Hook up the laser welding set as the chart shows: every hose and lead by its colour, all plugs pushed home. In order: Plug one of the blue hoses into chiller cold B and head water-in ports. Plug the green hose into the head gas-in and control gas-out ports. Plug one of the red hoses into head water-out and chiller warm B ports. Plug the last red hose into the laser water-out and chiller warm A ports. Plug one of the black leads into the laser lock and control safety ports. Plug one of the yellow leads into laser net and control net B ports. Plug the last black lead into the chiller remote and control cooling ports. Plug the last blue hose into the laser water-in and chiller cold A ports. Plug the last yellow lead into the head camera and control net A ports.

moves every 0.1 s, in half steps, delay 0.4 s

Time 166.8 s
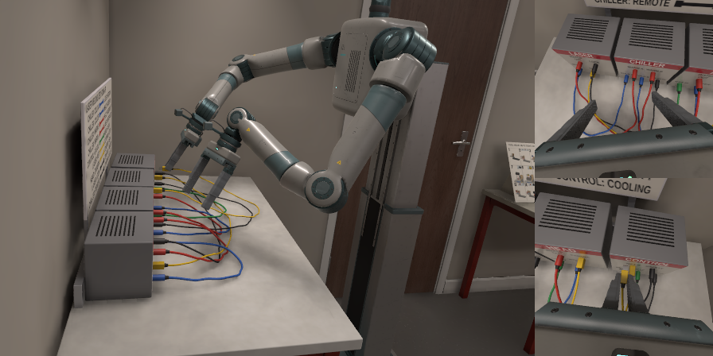C518 R415621624451587489477500597015e476525702 L458612530458587472444500583128e550586499

R504570499 L536490437498490500500
R504546499 L526494459
L515496477
R502506500
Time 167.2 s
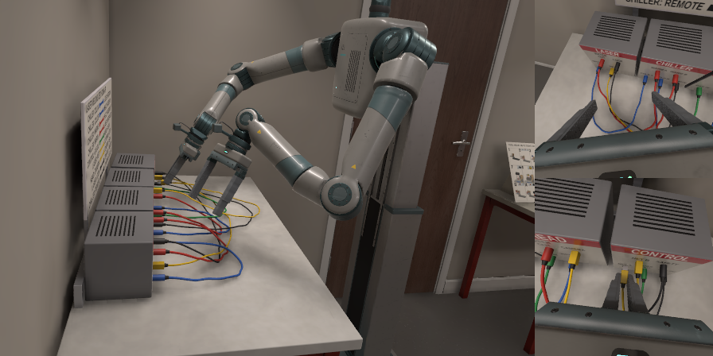C518 R415635623451587489477500597015e477533697 L466610516461587470439500579128e558586491

hold
hold
hold
hold
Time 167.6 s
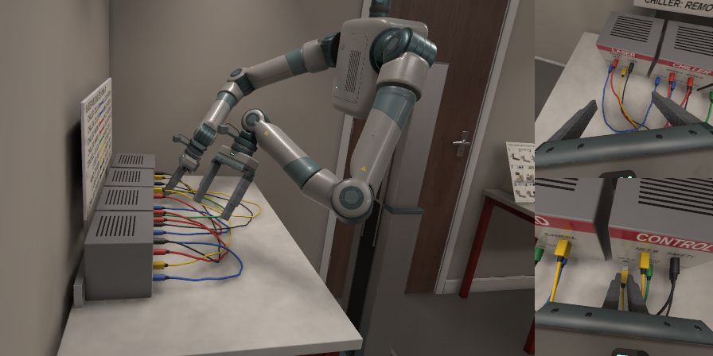C518 R415643623451586489477500597015e477536695 L470609509461586468436500577128e561586488

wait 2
R494498499
R485498496
R479498493
R479496493
R479496495
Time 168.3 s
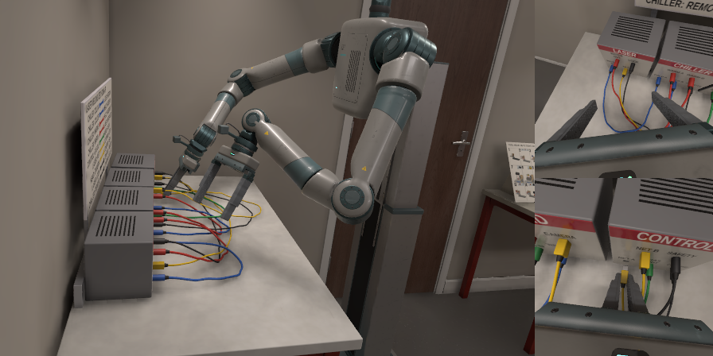C518 R415643623451587489477500597015e477536695 L470609509461586468436500577128e561585488

R481496495
R481496495
R479496495
R479496495
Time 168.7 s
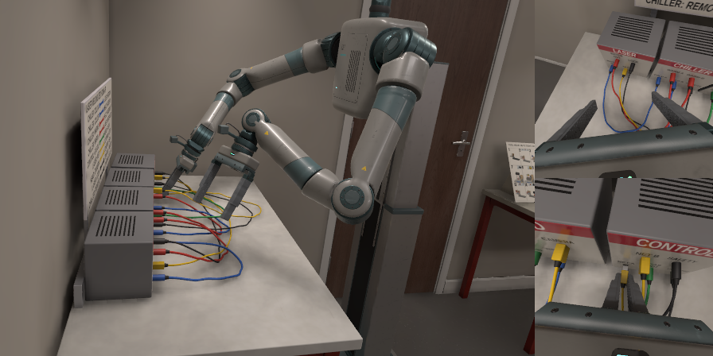C518 R412643622451587489477500597015e476536693 L470609509461586468436500577128e561585488

R479496495
hold
hold
hold
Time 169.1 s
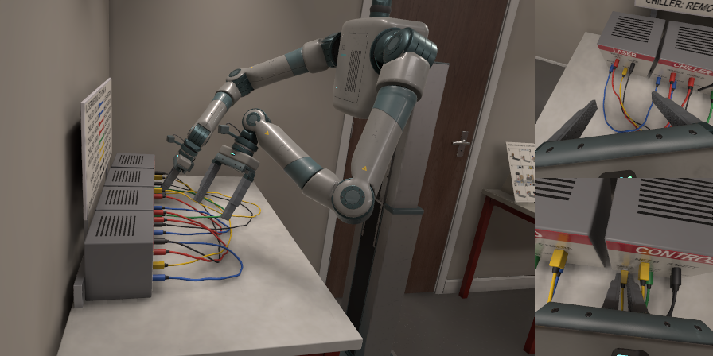C518 R410643622452587489477500597015e475536691 L470609509461586468436500577128e561585488

R481498495
R481500495
R481502497
R482500499
R488496500
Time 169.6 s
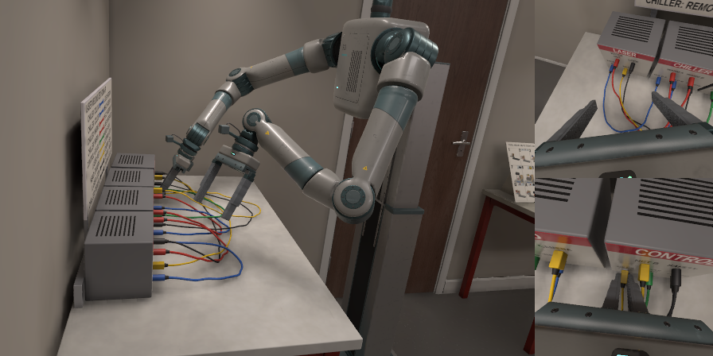C518 R410643622453587489477500597015e475536691 L470609509461586468436500577128e561585488

R488492498
hold
R487492496
hold
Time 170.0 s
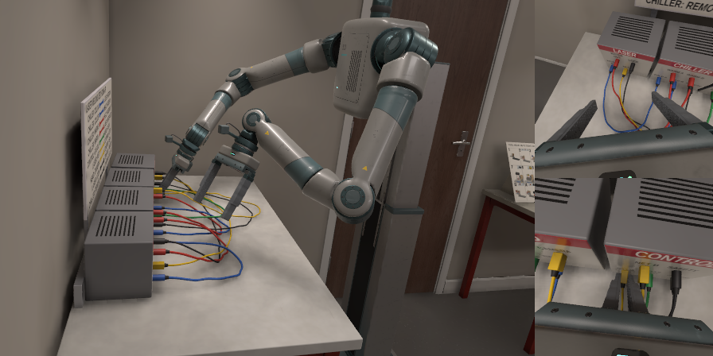C518 R409643622452587489477500597015e475536691 L470609509461586468436500577128e561585488

R487496496
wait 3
R496496499
R504496501
R506496501
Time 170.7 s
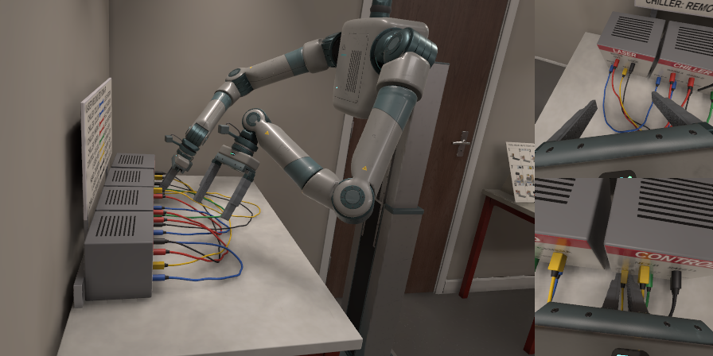C518 R409643622452587489477500597015e475536691 L470609509461586468436500577128e561585488

Re498496500
hold
hold
hold
L504498499
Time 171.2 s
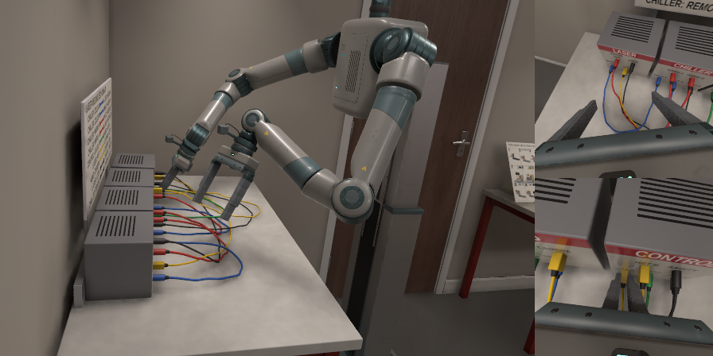C518 R409643622451587489477500597015e475536692 L470610509462586468436500577128e561585488

R504496499500500500510
R504496499500500500504
hold
hold
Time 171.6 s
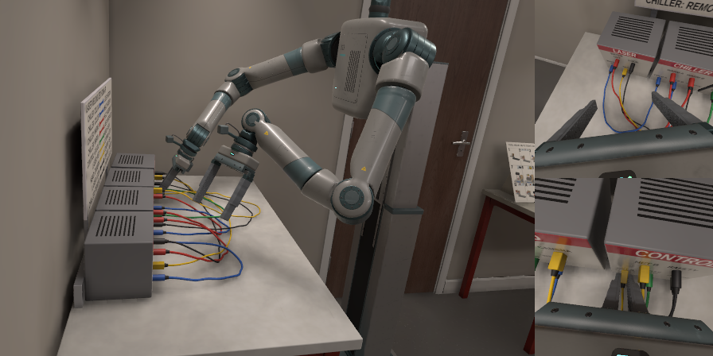C518 R409643622451587489477500597015e475536691 L470609509461586468436500577128e561586488

hold
hold
hold
hold
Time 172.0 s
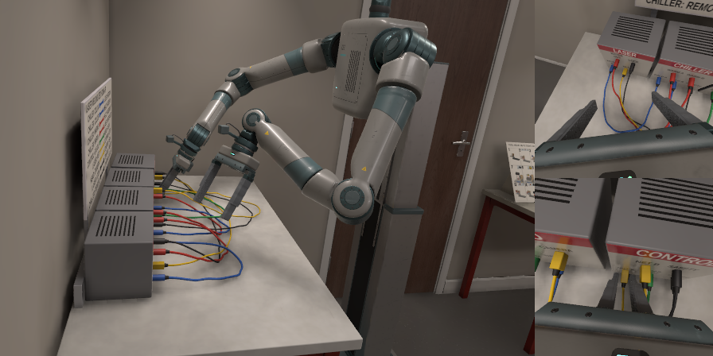C518 R410643622451587489477500597025e475536691 L470609509461586468436500577128e561586488

hold
hold
R508468499
R512436502
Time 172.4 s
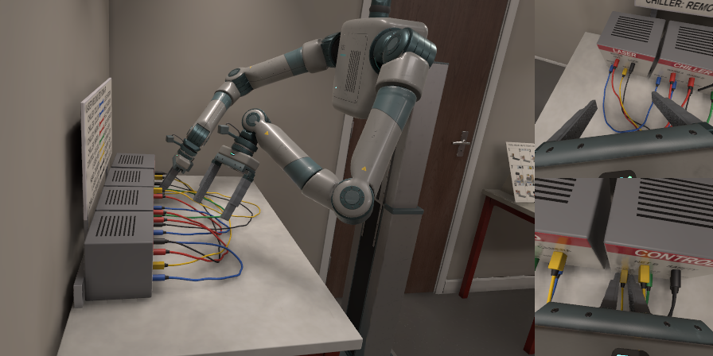C518 R409643622451587489477500597019e475536692 L470609509461586468436500577128e561586488

R517398503
R525378506500502500500e497434545
R544376511500510500500e499436543
R564388518500522500500
R583416525500534500500
R594440527500542500540
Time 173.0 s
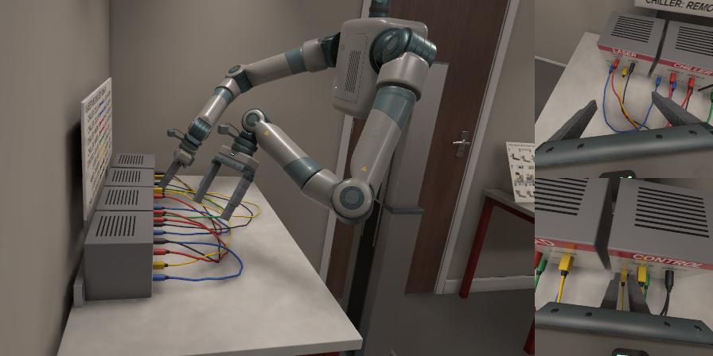C518 R411633622451586489477500597019e475529697 L470609509461586468436500577128e561586488

R600456530500546500540e510508511
R600464530500548500540e507512503
R585472527502542500540e502510498
R568480521502534500540
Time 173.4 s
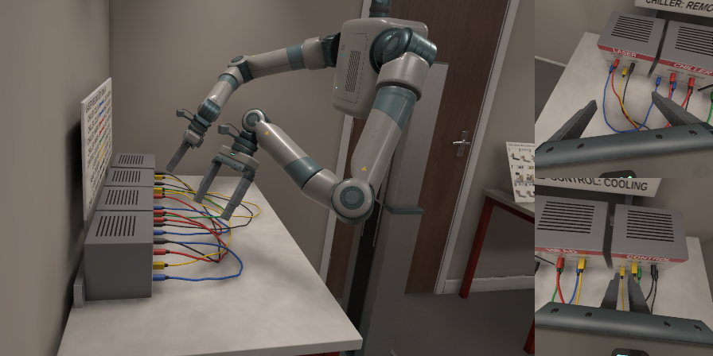C518 R421616625450586494489500599019e477523704 L470609509461586468436500577128e561586488

R545488513502522500534
hold
hold
hold
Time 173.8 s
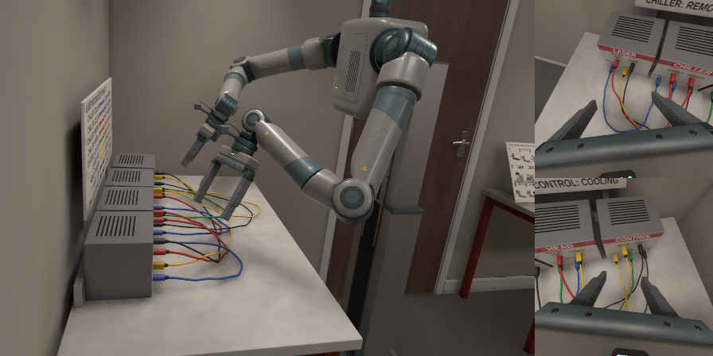C518 R436610630450586507514501599105e478525705 L470609509461586468436500577128e561585488

hold
hold
hold
hold
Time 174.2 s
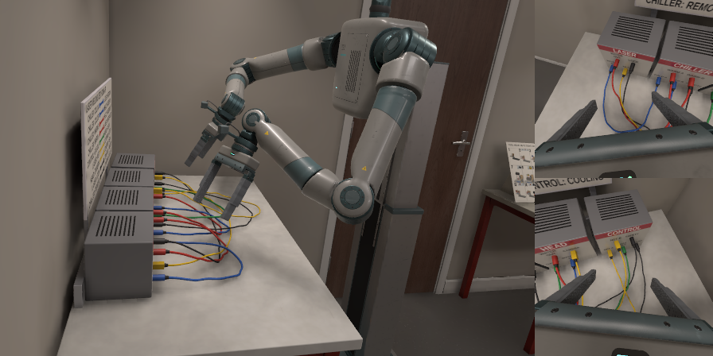C518 R440610631451586511521500598128e478526705 L470609509461586468436500577128e561585488

hold
hold
hold
hold
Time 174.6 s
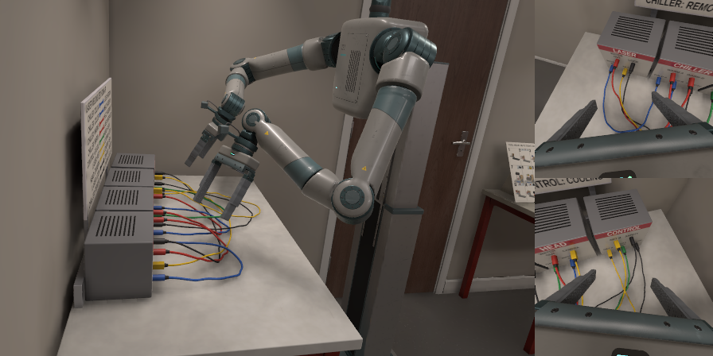C518 R440610631451586511521500598128e478526705 L470609509461586468436500577128e561585488

hold
hold
hold
hold
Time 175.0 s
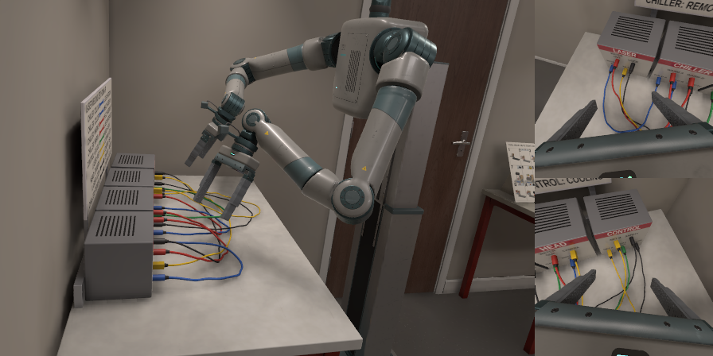C518 R440610631451586511521500598128e478526705 L470609509461586468436500577128e561585488

done
